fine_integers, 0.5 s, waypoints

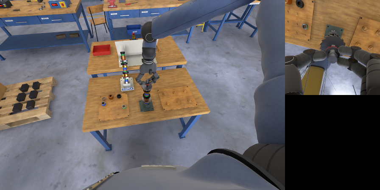R 709 -159 295, 0 2 -100, 16 -99 -1, 25, tips 0 -26 159, 15 22 161, -15 21 161. Base. Head -11 52. Camera 131 -19 930, 60 -11 -79, -18 -98 0
70880,-15948,29505,-31160,-2576,-13,2469,0,-2555,15897,1517,2194,16068,-1517,2133,16073,0,0,0,-1849,9135

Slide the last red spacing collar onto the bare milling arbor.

70902,-15989,26705,-31148,-2560,-45,1011,0,-2199,15758,1517,1879,15941,-1517,1836,15957,0,-2,1,-1855,9137
